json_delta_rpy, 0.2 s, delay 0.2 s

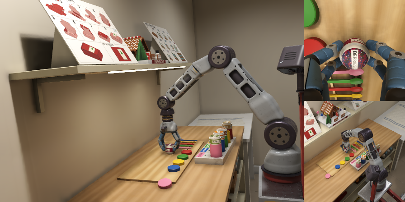R 855 -91 43, 0 -1 -100, 100 0 0, 41, tips 19 -27 147, 18 29 147, -18 30 146, -18 -29 147. Base. Camera 376 1289 467, 37 -92 -11, -93 -37 -9

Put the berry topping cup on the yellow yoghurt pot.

{"arm": {"position": {"x": -2.0, "y": -0.7, "z": 5.3}, "grip": 0.19, "thumb": {"thumb_x": 0.0, "thumb_y": 7.2, "thumb_z": -2.0}, "index": {"index_x": 0.0, "index_y": -10.7, "index_z": -3.7}, "middle": {"middle_x": 0.0, "middle_y": -11.4, "middle_z": -2.8}, "ring": {"ring_x": 0.0, "ring_y": 7.9, "ring_z": -2.7}}}
